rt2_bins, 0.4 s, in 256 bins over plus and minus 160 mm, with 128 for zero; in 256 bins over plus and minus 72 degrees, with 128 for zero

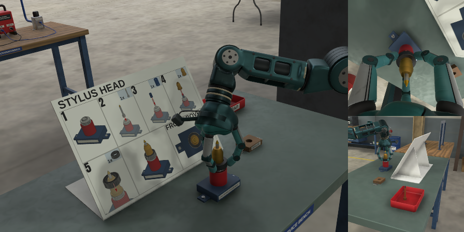R 474 402 942, 0 0 -100, 26 -97 0, 39, tips 0 -28 152, 25 14 151, -24 14 152. Camera -39 997 1448, 67 -60 -43, -70 -71 -8

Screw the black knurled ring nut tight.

0 128 128 129 128 128 54 185 128 113 134 146 138 136 109 139 138
